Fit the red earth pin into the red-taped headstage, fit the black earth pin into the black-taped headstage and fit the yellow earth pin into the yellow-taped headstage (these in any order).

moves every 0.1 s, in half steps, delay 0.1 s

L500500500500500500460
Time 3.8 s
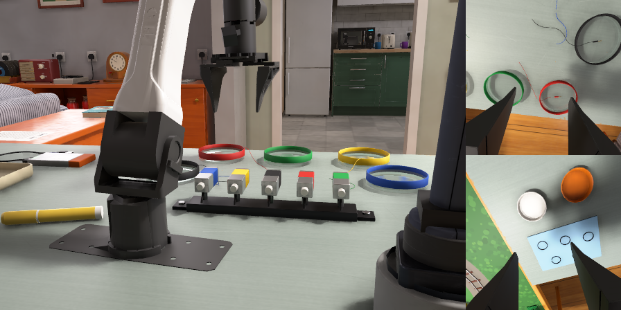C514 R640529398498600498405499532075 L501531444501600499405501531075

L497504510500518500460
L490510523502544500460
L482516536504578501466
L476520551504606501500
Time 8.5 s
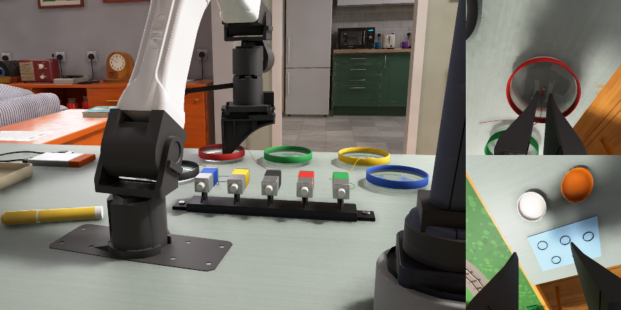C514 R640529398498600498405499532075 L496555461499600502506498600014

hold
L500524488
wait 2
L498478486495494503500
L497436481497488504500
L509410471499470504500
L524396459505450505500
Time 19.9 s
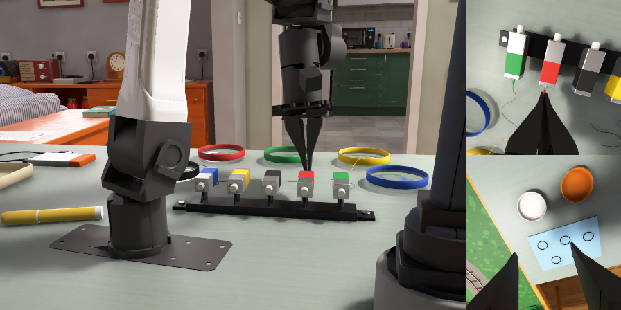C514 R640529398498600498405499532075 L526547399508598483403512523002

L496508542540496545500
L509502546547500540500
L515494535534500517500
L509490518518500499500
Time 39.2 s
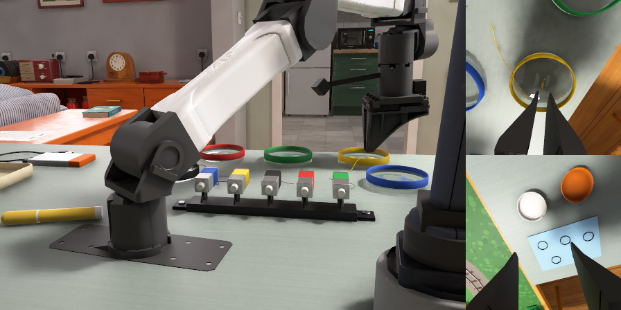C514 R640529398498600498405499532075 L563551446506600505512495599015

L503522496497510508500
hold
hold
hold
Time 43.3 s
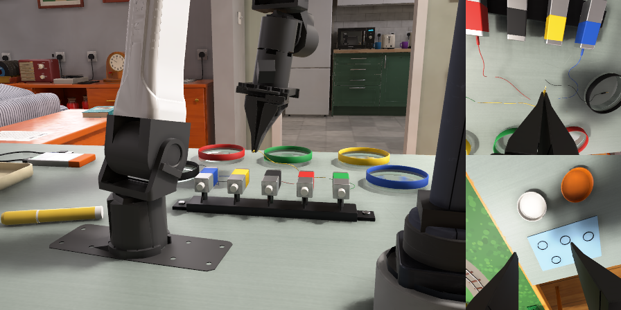C514 R640529398498600498405499532075 L507543416485599499406486530001

L493522467503488482500
L497512477503496482500
L500504488504500484500
L501500492504502486500
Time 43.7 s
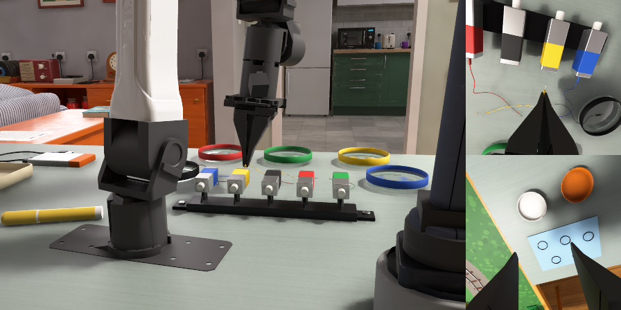C514 R640529398498600498405499532075 L504546410490599498403490523001

L501500494
hold
hold
hold
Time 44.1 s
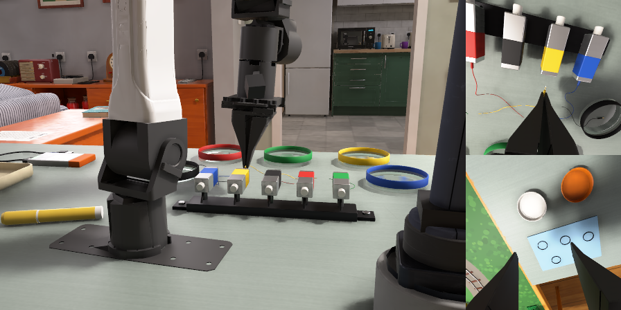C514 R640529398498600498405499532075 L504547409492600499403493524001

L499504494492500497500
L498510486484500498500
L500510488487500494500
L502508490491500491500
L501502492496502489500
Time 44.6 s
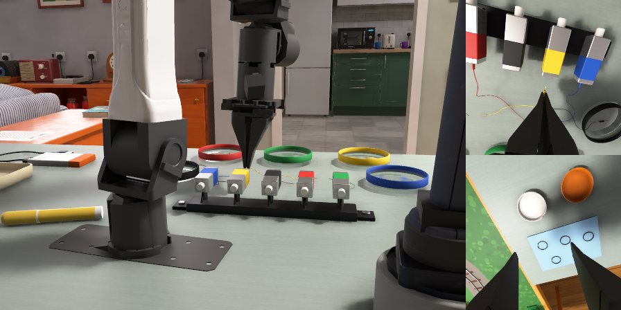C514 R640529398498600498405499532075 L504547408494600495403496523001

L498502488498502490500
hold
hold
hold
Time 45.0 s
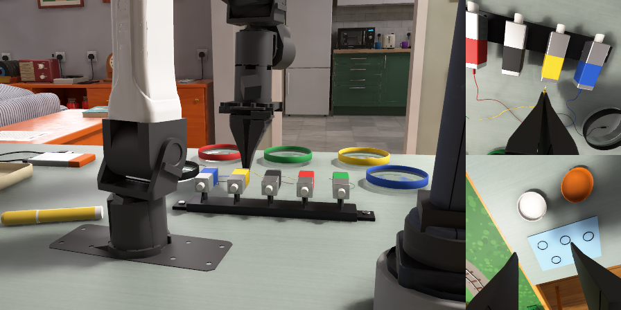C514 R640529398498600498405499532075 L504548407497600494403498524001

hold
L500498498503500492500
L499498494
L497496491503500490500
L497496491502502490500
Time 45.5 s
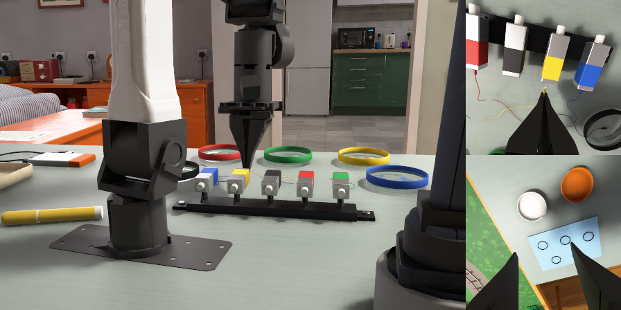C514 R640529398498600498405499532075 L504548407498600494403499524001

L499498494502502490500
L499500494
L499500494
hold
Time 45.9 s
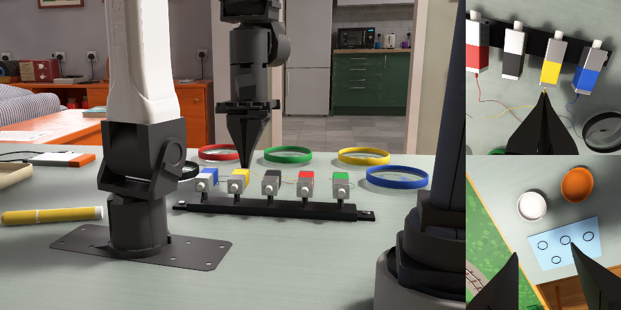C514 R640529398498600498405499532075 L504547405501600494403502524001

L501498496501500494500
hold
hold
L495496479493500495500
L490494462486502496500
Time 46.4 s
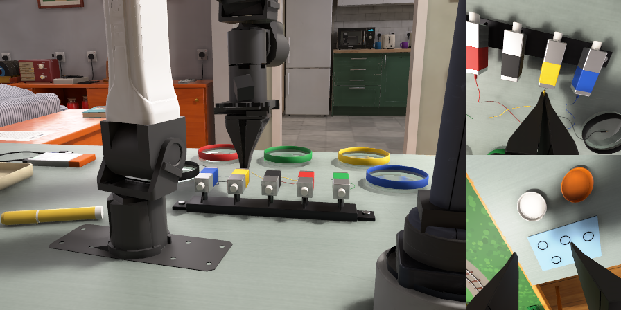C514 R640529398498600498405499532075 L503547405501600495403502524001

L483492441478502497500
L475490425472502500500
L469488412463500502500
L464484403459500506500
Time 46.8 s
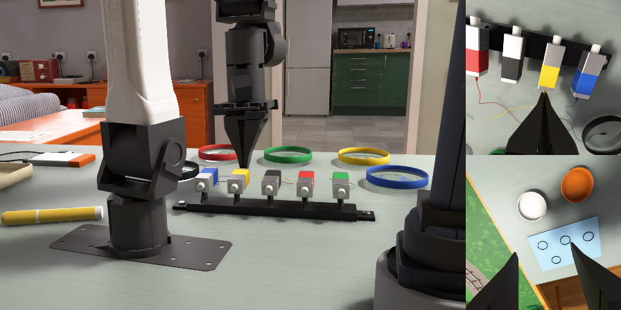C514 R640529398498600498405499532075 L503547404503600494403505524001

L464484405458500508500
L464484407
hold
hold
